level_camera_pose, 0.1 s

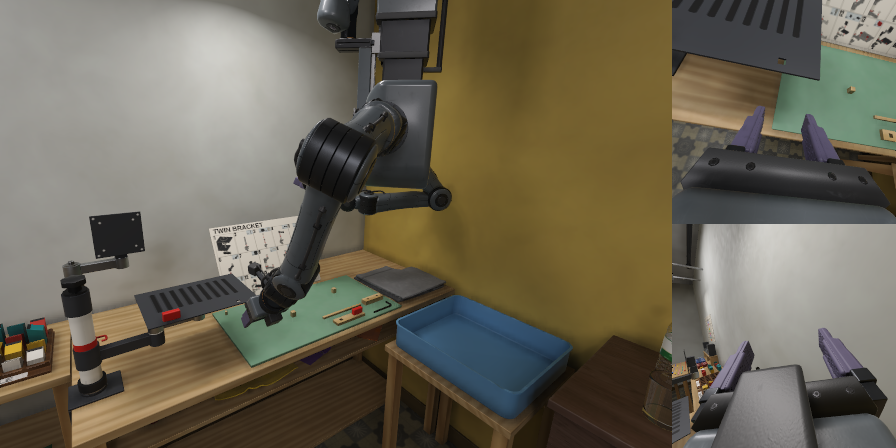R -135 182 1350, -91 -39 11, 14 -6 99, 94. L -195 472 796, -44 69 57, 79 0 61, 53. Base. Camera 1394, 1 26 97, 100 -2 0
R466546587409461511514494599094 L451618449456569557579500561053 B500500500

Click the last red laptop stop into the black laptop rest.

R466546588 L461622457461576552580499560053
